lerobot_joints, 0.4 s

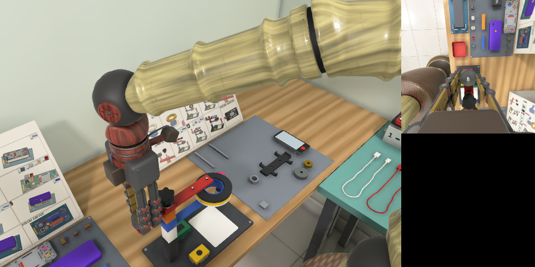R joints -33 -8 23 101 0 64 -57, 418 248 241, 0 0 -100, 100 0 0, 42. Torso joints 63. Base. Camera 32 440 795, 57 -52 -64, -67 -74 0
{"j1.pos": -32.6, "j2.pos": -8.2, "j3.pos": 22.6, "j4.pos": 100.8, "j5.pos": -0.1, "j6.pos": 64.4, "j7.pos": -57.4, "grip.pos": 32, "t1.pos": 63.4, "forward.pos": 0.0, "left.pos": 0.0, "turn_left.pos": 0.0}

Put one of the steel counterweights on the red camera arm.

{"j1.pos": -32.6, "j2.pos": -8.3, "j3.pos": 23.0, "j4.pos": 101.3, "j5.pos": -0.1, "j6.pos": 63.6, "j7.pos": -57.4, "grip.pos": 42, "t1.pos": 63.4, "forward.pos": 0.1, "left.pos": 0.0, "turn_left.pos": 0.0}
